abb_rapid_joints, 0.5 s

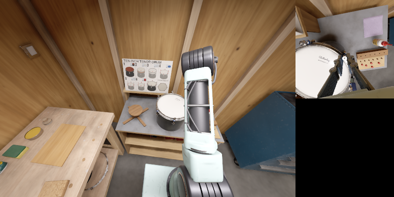R joints -6 49 -32 76 28 62 146, 611 -129 239, 0 0 -100, 8 -100 0, 15. Torso joints 430. Base. Camera -1 144 809, 70 7 -71, 11 -99 0
MoveAbsJ [-6.4,49.4,-32.1,76.5,27.5,61.8,145.6], vmax, fine, tool0;
g_MoveTo 14.7;
Set_torso [430.3];
Set_base [0.0,0.0,0.0];

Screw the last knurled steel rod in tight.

MoveAbsJ [-5.7,49.3,-30.7,76.4,26.3,61.3,139.9], vmax, fine, tool0;
g_MoveTo 29.7;
